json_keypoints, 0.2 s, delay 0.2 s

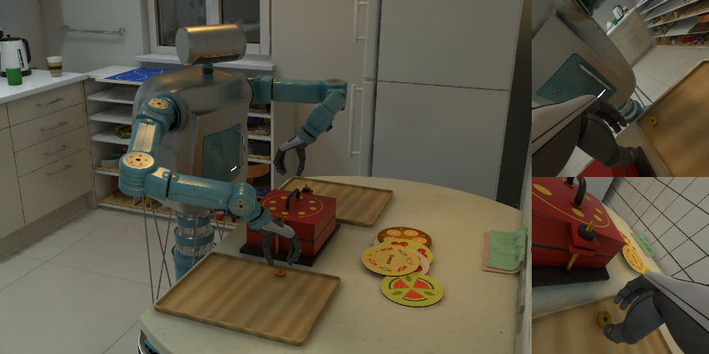R 554 -270 818, 0 0 -100, 69 72 0, 37, tips 15 21 125, 24 74 125, 6 72 125. L 346 111 919, 1 0 -100, 98 20 1, 37, tips 15 -21 125, 24 -73 126, 6 -73 125. Base. Camera 1369 -1509 1614, -53 77 -35, 82 57 -1
{"right": {"points": [554.1, -269.3, 938.3, 534.7, -290.3, 818.4, 574.2, -249.2, 818.3], "thumb": [15.2, 20.9, 124.6], "index": [23.7, 73.5, 125.4], "middle": [6.3, 72.4, 125.2]}, "left": {"points": [345.2, 111.1, 1039.3, 374.1, 117.1, 919.6, 317.8, 105.5, 919.2], "thumb": [15.4, -20.7, 124.6], "index": [23.9, -73.4, 125.6], "middle": [6.3, -73.0, 125.2]}, "base": [0.0, 0.0, 0.000]}

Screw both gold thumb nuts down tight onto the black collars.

{"right": {"points": [554.1, -269.4, 936.2, 536.6, -288.9, 816.3, 572.7, -251.2, 816.2], "thumb": [15.1, 22.0, 123.6], "index": [23.6, 71.3, 125.4], "middle": [6.3, 71.4, 126.1]}, "left": {"points": [308.7, 126.6, 1038.3, 334.3, 118.2, 918.4, 284.2, 136.1, 918.3], "thumb": [15.4, -23.1, 124.5], "index": [23.9, -69.8, 125.4], "middle": [6.3, -71.3, 125.2]}, "base": [-0.1, -0.1, 0.000]}
